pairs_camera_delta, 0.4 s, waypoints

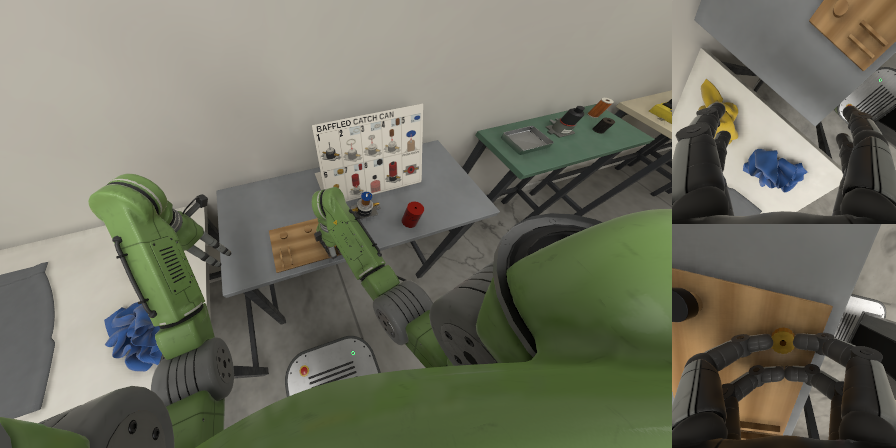R -17 83 814, 0 54 84, 52 72 -46, 18, tips 19 -18 130, 18 17 130, -18 7 127, -18 -7 126. L -360 46 613, -10 32 94, 81 57 -11, 126, tips 18 74 147, 18 -74 147, -18 -74 147, -18 74 147. Base. Head -17 57. Camera 738, 0 -54 -84

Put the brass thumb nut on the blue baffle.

R: position x=+30 y=-49 z=-40 rotation rx=+1.0 ry=-8.0 rz=-12.3 grip=-15 thumb thumb_x=+0 thumb_y=+2 thumb_z=-1 index index_x=+0 index_y=-3 index_z=-1 middle middle_x=+0 middle_y=+6 middle_z=+3 ring ring_x=+0 ring_y=-6 ring_z=+3 | base forward=+0 left=+0 turn_left=+0.0
